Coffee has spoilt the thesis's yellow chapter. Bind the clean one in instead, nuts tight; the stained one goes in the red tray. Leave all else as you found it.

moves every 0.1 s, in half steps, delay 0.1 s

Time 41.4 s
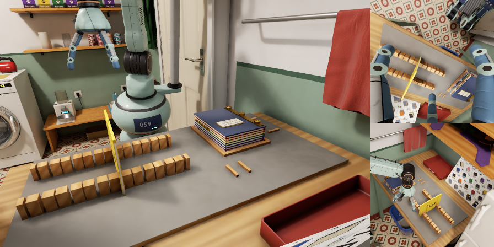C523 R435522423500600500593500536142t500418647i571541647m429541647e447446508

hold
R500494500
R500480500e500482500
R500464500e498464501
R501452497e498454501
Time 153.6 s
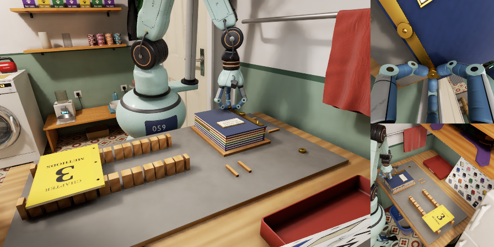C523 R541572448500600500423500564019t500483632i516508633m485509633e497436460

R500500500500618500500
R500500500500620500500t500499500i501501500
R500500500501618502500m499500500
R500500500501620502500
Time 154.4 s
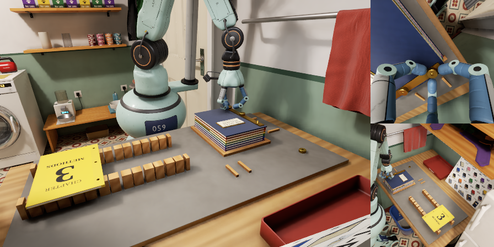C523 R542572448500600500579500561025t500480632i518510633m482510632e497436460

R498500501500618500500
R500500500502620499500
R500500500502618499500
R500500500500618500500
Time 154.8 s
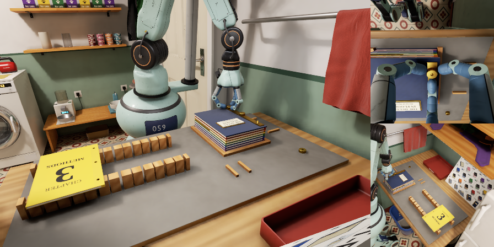C523 R542572448500600500597500476025t500479633i518510633m482510633e497436460

R500500500500618500500
R500500500500618500500
R500500500500620500500
R500500500500620500500
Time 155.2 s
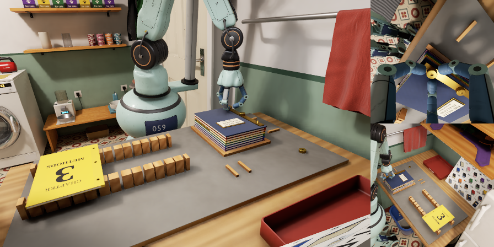C523 R541572448500600500542500409025t500479633i518510633m482510633e497436460

R500500500500618500500
R500500500500620500500
R500500500500620500500
R500500500500618500500
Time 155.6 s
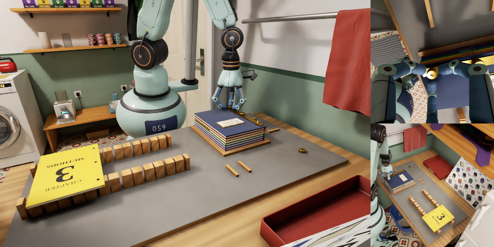C523 R542572448500600500456500410025t500479633i518510633m482510633e497436460

R500500500500620500500
R500502500500618500500
R500502500500612500500t500505500i495498500m505497500
R500502500500572500500
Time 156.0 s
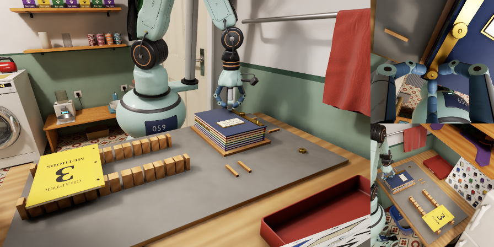C523 R541572448500600500402500478025t500480633i518510633m482510633e497436460

R500500500t500505500i495498500
Rt500504500i495497500m501500500
Rt500501499i497498498m503498498
Rt500504496i493496494m508496494
Rt500505495i492495493m510494493
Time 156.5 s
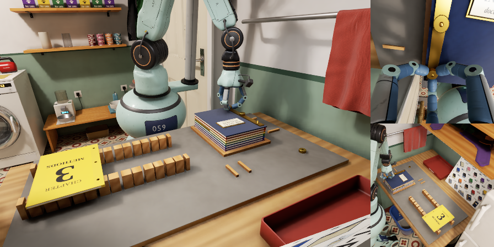C523 R541572448500600500400500498016t500484633i513508633m485508633e497436460

hold
R500498500500492500500i493496495m508495495
R500498500500452500500t500504497
R500498500500408500500
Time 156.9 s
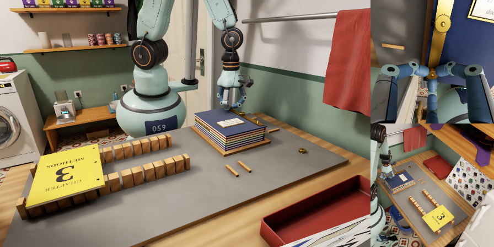C523 R541572448500600500400500491015t500485632i513507632m486507632e497436460

R500498500500384500500t500505497i492496495
R500498500499382498500t500506497i491495494m510495494
R500498500499382498500t500507496i490494493m511495493
R500498500500380500500m512494492
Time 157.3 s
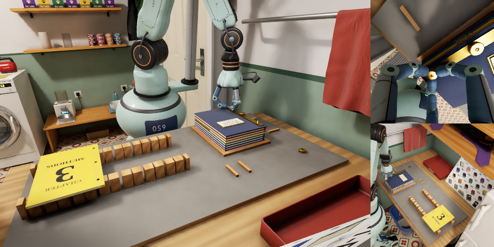C523 R541572448501600500440500420014t500485632i513508632m486507632e497436460

R500500500500382500500
R500500500500382500500
R500498500500380500500
R500498500500382500500
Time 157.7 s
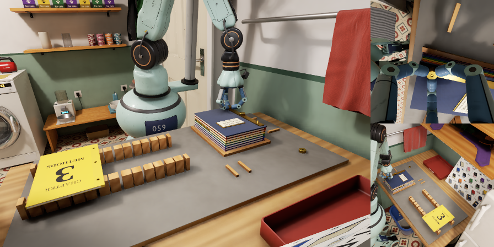C523 R541572448500600500526500403014t500485632i513507632m487507632e497436460

R500498500500382500500
R500498500500382500500
R500500500500380500500
R500500500500380500500
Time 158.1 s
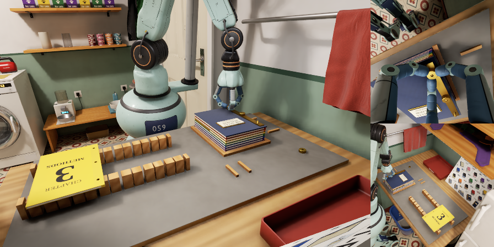C523 R541572448500600500591500459014t500485632i513507632m487507632e497436460

R500498500500382500500
R500498500500380500500
R500500500500380500500
R500500500500382500500
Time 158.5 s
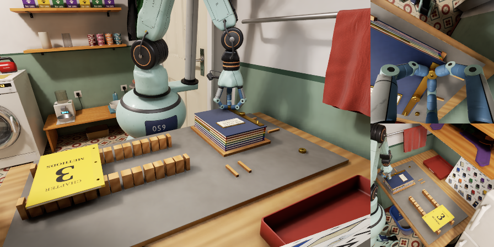C523 R541572448500600500589500546014t500485632i513507632m487507632e497436460

R502498499500382500500
R502500499500384500500
R499500498500382500500
R499500498499382498500
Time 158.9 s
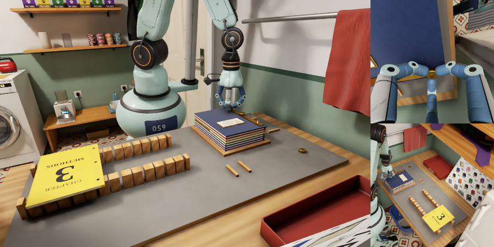C523 R541572448499600500521500598014t500485632i513507632m487507632e497436460

R502500499499382498500
R502500499498380501500
R502500499498382501500
R502500499500390500500
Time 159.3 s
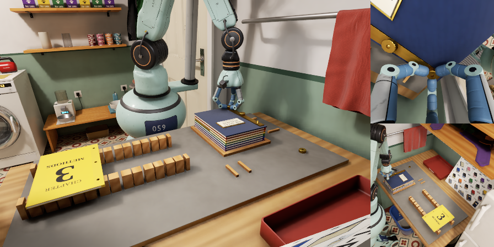C523 R541572448500600499437500578014t500485632i513507632m487507632e497436460

R502500499500430500500
R502500499500474500500
hold
hold
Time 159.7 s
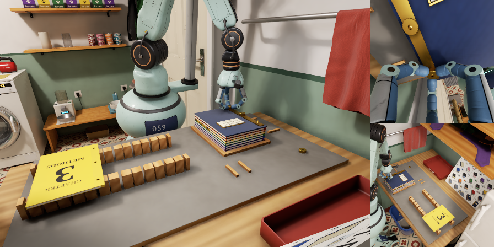C523 R541572448500600500411500545014t500485632i513507632m487507632e497436460

Rt500505497i492495494m508496495
R502498499500498500500t500502499i497498498m503498498
R502498499500504500500t500499500i501500500m499500500
R500498500500548500500t500497500i503501500m498501500
R500498500500594500500t500495500i503502500m497502500
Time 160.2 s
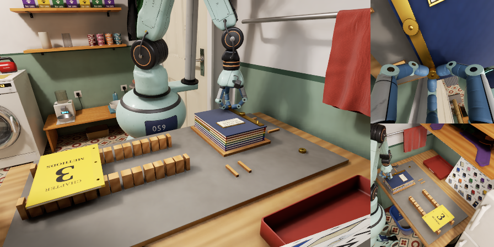C523 R541572448500600500413500549017t500484632i514508633m486508633e497436460

R500500500500616500500
R500502500500616500500t500498500
R500502500500618500500i501501500
R500500500500620500500
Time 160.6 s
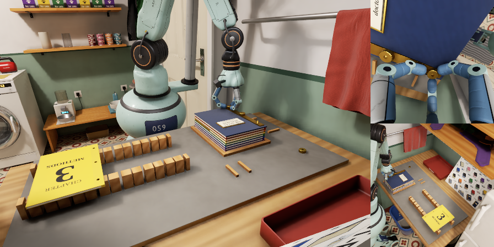C523 R542572448500600500479500598023t500480632i517510633m483510633e497436460

R500500500500620500500
R500500500500620500500m499501500
R500500500500618500500
R500500500502618499500
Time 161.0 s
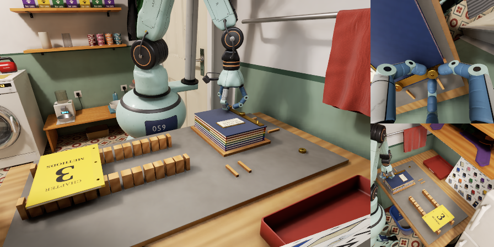C523 R542572448500600500563500577024t500480632i517510633m483510633e497436460

R500500500502620499500
R500500500501616502500
R500500500501618502500
R500500500500620500500
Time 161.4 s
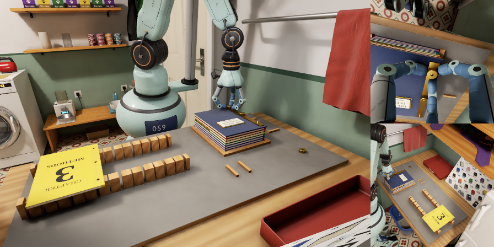C523 R542572448500600500600500499025t500480632i517510633m482510633e497436460

R500500500500618500500
R500500500500618500500
R500500500500618500500
R498500501500620500500
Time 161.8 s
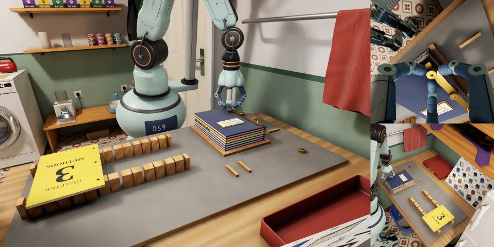C523 R542572448500600500562500422025t500480632i517510633m482510633e497436460

R498500501500620500500
R500500500500618500500
R502500499500618500500
R500500500500618500500
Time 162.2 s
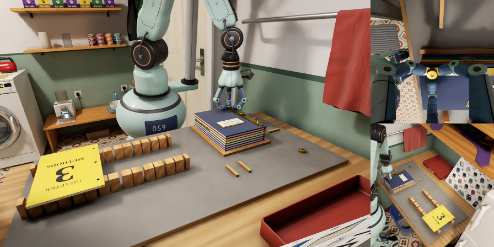C523 R541572448500600500478500402025t500480632i517510633m482510633e497436460

R500500500500620500500
R500500500500618500500
R500500500500620500500
R500500500500610500500t500505501i496497500m504497500
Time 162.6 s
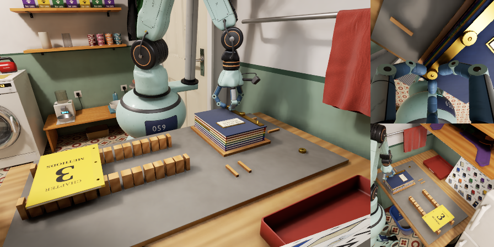C523 R541572448500600500410500456025t500480632i517510633m482510633e497436460

R500500500500570500500
Ri496497500m505497500
Rt500504500i495497500m505497500
Rt500501498i497499498m503499498
